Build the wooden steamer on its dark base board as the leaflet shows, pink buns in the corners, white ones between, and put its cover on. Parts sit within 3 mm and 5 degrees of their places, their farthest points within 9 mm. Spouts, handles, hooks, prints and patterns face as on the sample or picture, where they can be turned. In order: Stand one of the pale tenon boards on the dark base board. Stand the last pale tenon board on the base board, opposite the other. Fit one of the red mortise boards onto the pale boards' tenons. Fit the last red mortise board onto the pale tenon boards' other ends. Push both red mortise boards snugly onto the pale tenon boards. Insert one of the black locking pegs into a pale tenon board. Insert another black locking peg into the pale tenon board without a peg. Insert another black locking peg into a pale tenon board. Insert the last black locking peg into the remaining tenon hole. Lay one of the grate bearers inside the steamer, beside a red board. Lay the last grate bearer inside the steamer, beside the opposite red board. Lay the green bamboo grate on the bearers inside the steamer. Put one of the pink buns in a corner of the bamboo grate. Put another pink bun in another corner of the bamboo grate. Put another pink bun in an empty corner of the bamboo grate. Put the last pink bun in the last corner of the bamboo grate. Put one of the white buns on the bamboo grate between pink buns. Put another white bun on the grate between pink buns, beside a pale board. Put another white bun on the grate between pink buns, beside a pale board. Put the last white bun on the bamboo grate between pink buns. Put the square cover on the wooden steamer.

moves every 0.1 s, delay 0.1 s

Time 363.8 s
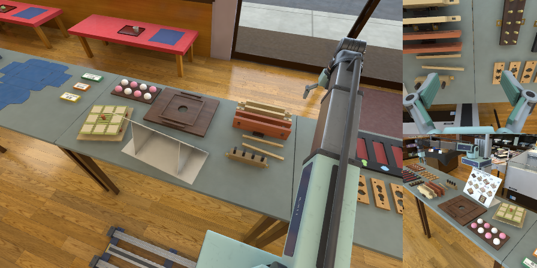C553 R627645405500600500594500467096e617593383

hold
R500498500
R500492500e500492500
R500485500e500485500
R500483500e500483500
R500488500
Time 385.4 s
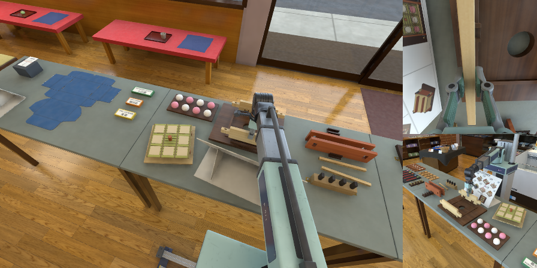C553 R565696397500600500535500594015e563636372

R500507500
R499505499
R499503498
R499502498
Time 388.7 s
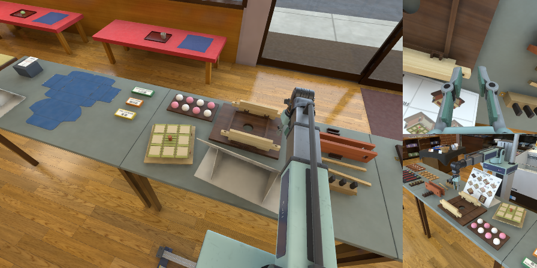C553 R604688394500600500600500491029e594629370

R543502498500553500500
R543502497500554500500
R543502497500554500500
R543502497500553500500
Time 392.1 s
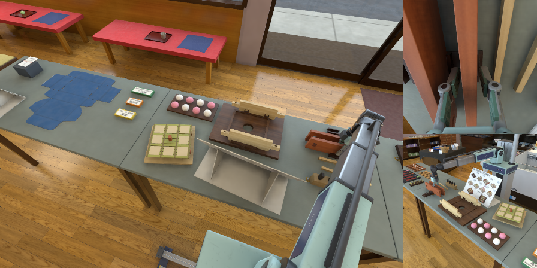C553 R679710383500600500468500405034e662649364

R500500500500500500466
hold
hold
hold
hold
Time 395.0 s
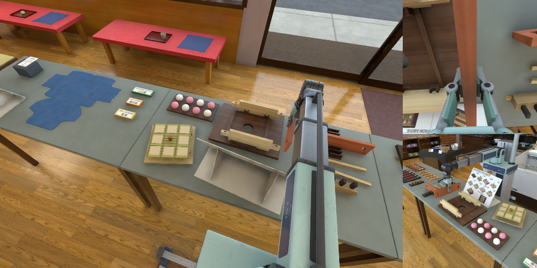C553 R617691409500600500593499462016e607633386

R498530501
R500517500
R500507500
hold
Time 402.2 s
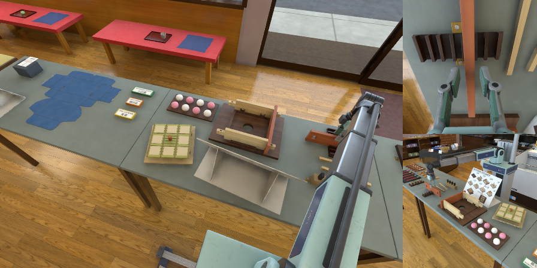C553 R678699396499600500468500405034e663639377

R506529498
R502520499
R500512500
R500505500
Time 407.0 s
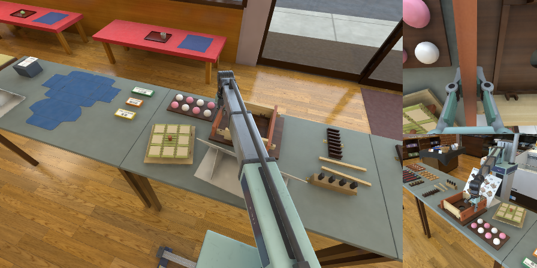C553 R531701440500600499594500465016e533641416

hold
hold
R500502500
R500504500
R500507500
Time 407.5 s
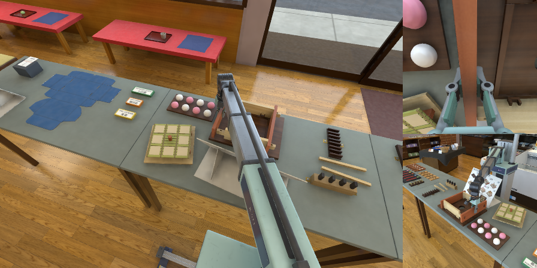C553 R531703441500600500594500465016e533644416

R500508500
R502507499
R503506499
R506504498
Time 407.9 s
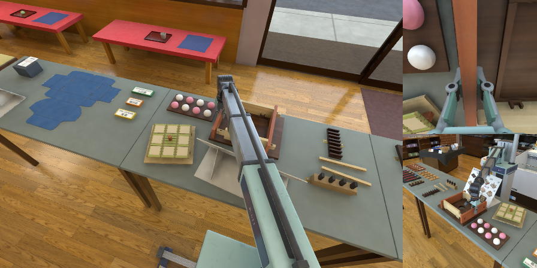C553 R531706441500600500594500465016e533646416

R508502497
R510500496
R512500495
R515500494
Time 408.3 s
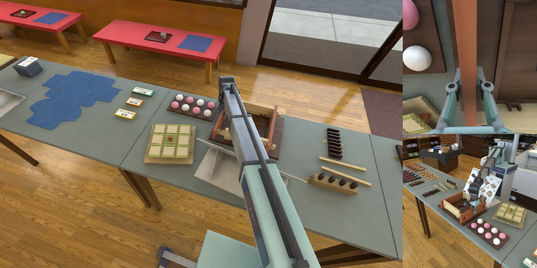C553 R533707440499600500594500465016e535646415

R518500494
R519500493
R518500494
R515500494
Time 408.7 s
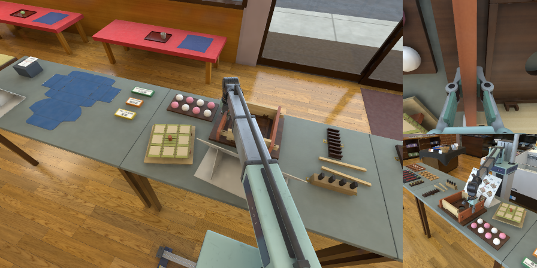C553 R538707438500600500594500465016e540646413

R512500496
hold
hold
hold
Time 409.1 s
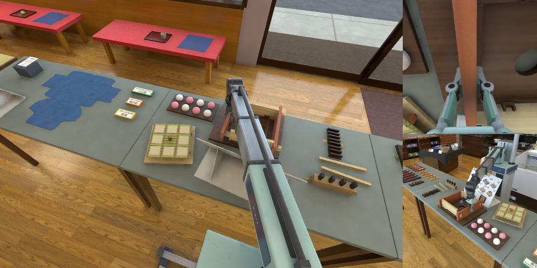C553 R543707436500600500594500465016e544646412

hold
R500501500500500500511
hold
hold
R500500500
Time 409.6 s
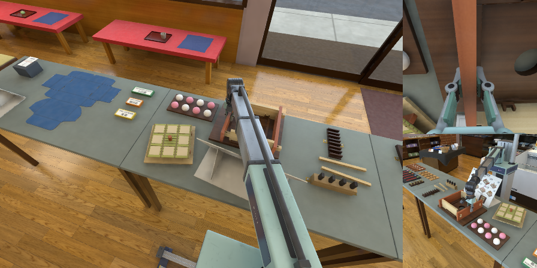C553 R543707436500600500594500465023e544647412

R500496500
R500490500
R500478500
R500464500
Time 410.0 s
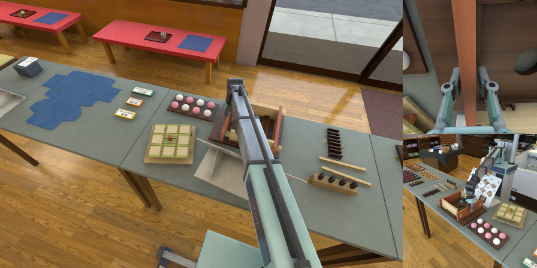C553 R543706436500600500594500465027e544646412

R502458499
R505460498
R515470494
R530479489
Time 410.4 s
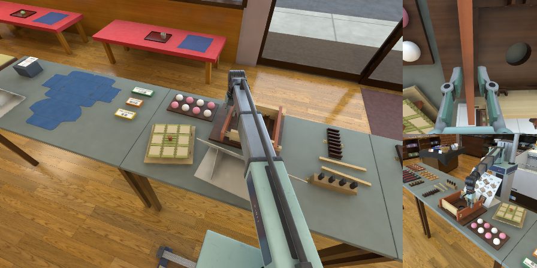C553 R544693436500600500594500465027e545633411

R548488482500500500511
R564493477
R574496473
R578498471
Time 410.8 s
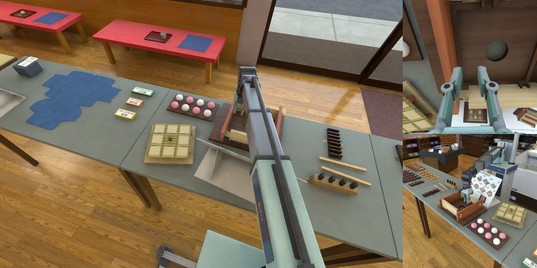C553 R556689431500600500594500465028e555631407

R580499470
R580500471
R576501472
R570502475500500499500
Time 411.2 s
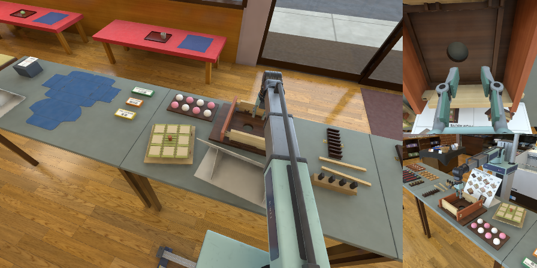C553 R582688422499600500594501465038e578630397

R556503479
R541504485
R525503491
hold
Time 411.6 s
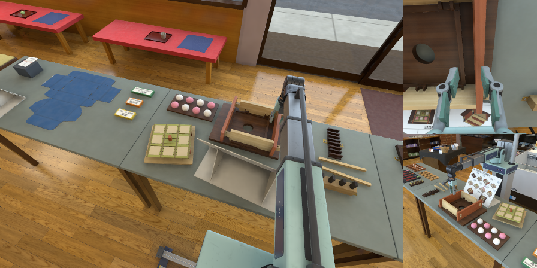C553 R601689414500600500594500465038e594631390

R505501498
hold
hold
hold
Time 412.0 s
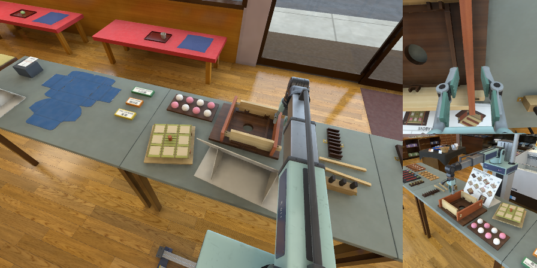C553 R605689413500600500594500465038e597631389

R500505500
R499511500
R499521500
R500530500
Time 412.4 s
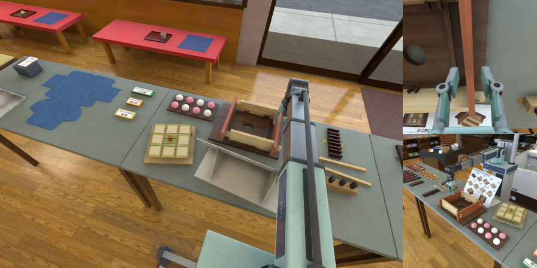C553 R605691413500600500594500465038e597632389

R500536500
R500536500
R500530500
R500521500
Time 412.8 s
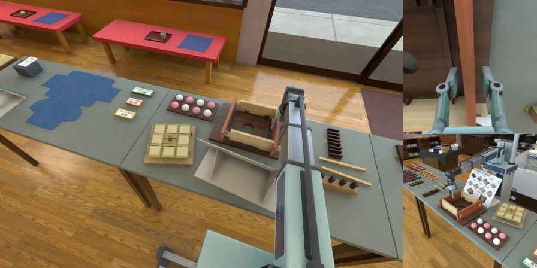C553 R604702413500600500594500465038e597641390

hold
R500505500
hold
R500500500500500500462
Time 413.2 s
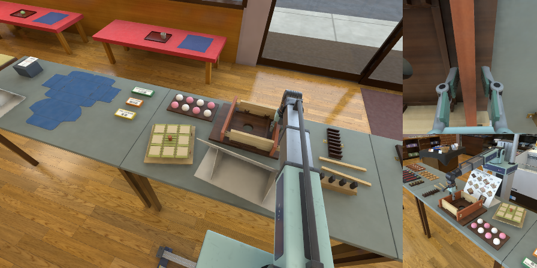C553 R604707413500600500594500465038e597646390

hold
hold
hold
hold
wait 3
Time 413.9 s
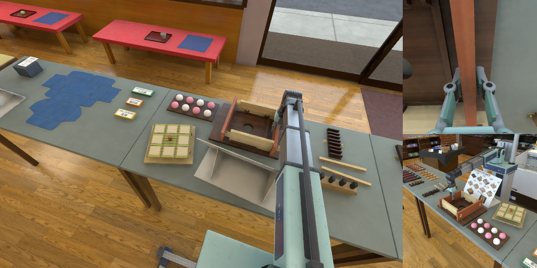C553 R604706413500600500594500465016e597646390

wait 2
R496500502
R492500503
R486500505
R483500507
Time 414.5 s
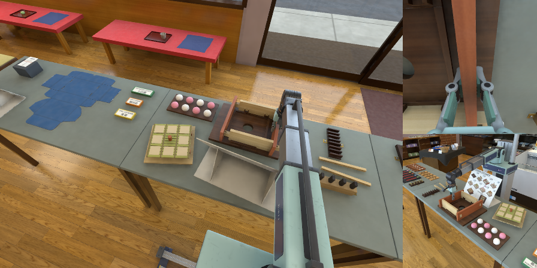C553 R603706414500600500594500465016e596646390

R484500507
R487500505
R492500503
hold
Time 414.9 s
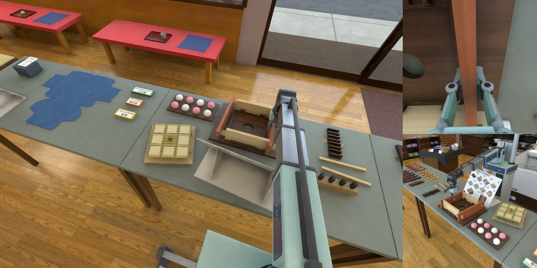C553 R598706416500600500594500465016e592646392

hold
hold
R499500500500500500511
hold
hold
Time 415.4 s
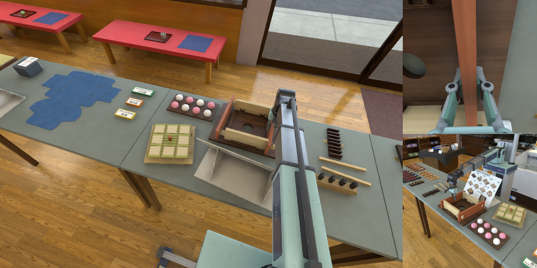C553 R598706416500600500594500465016e591646392

hold
R501499500
R501494500
R500486500
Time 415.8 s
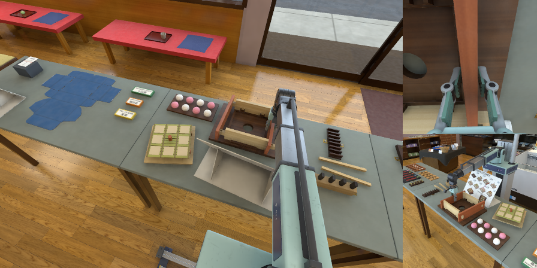C553 R598706416500600500594500465027e591646392

R500471500
R499460500
R497458501
R492464503
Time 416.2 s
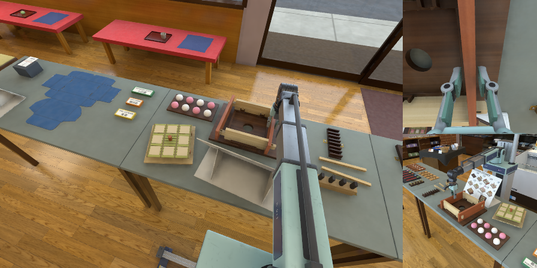C553 R598697416500600500594500465027e591639392

R479475508
R463484514500500500511
R445491520
R432495525
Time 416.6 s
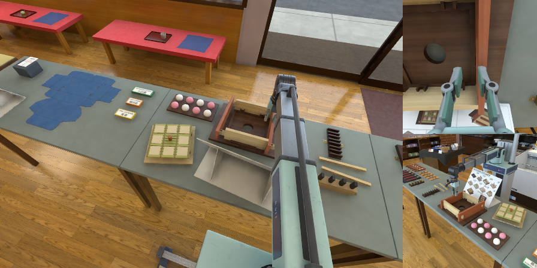C553 R590689419500600500594500465027e586631394

R425497527
R422499528
R421500529
R422501528
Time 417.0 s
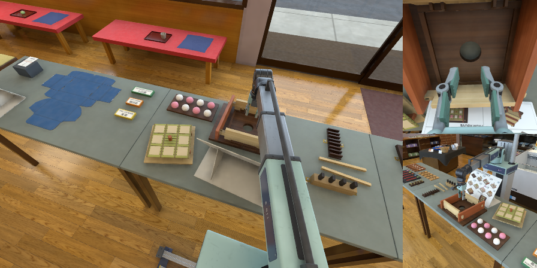C553 R567688427501600500594499465038e567630402

R427501526
R436502523
R452504517
R468505512
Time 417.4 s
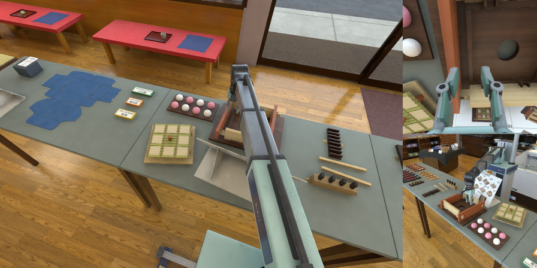C553 R543688436501600500594499465038e546630410

R483504506
hold
hold
hold
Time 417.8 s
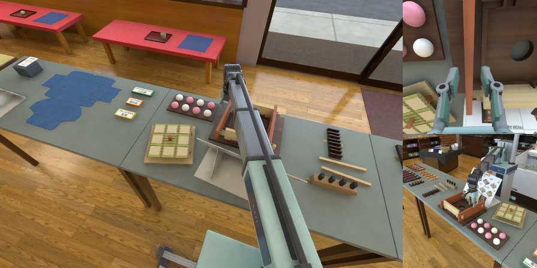C553 R537689438500600500594500465038e539631413

hold
R500505500
R500511500
R500522501
R500531501
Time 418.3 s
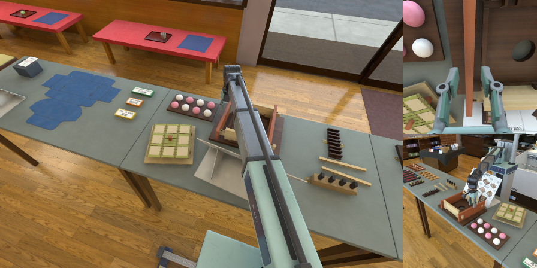C553 R537691438500600500594500465038e539632413

R500536500
R500536500
R500529500
R500521500
